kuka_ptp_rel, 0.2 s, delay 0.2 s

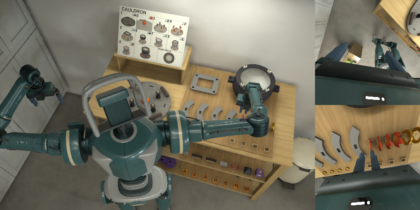R joints 50 99 -75 85 99 -66 8, 291 -627 137, 0 1 -100, -39 -92 -1, 18. L joints 137 84 -103 122 -66 115 -137, 298 363 403, 0 0 -100, 0 -100 0, 110. Torso joints 466. Base. Camera -483 -111 1469, 55 -3 -84, -10 -99 -4

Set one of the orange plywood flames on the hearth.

R: PTP_REL {A1 -0.38, A2 -0.24, A3 -0.51, A4 -0.21, A5 0.18, A6 0.87, A7 -0.13}
